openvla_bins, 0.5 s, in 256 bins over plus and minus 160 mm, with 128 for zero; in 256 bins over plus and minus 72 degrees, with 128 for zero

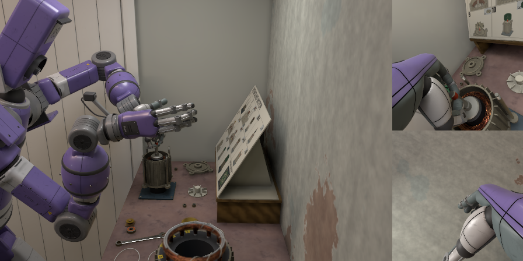R -48 -59 897, 79 -37 49, 58 19 -79, 96, tips 15 -12 123, 21 106 124, 4 106 125, -13 107 122. L -149 64 1433, 4 92 40, -51 36 -78, 2, tips 18 -33 107, 19 -55 109, 7 -44 74, -10 -40 66. Base. Camera 747, 0 -94 -35

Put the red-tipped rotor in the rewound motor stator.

128 128 128 128 128 128 255 128 128 128 128 128 128 128 128 128 128 128 128 126 125 131 128 128 128 0 130 115 120 131 141 119 128 128 124 128 128 124 128 128 128
